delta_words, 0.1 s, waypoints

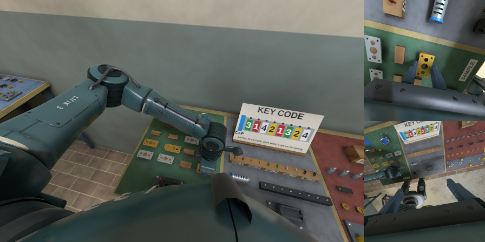R 312 39 159, 0 100 0, 97 0 -24, 110. L 89 526 232, 0 100 1, -25 1 -97, 33. Base. Head 14 48. Camera 1410, 0 74 67, 100 0 0

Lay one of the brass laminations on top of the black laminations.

R down 1 L left 14 up 12 near 7 tipaway 0 close 33 B501500500 E500500
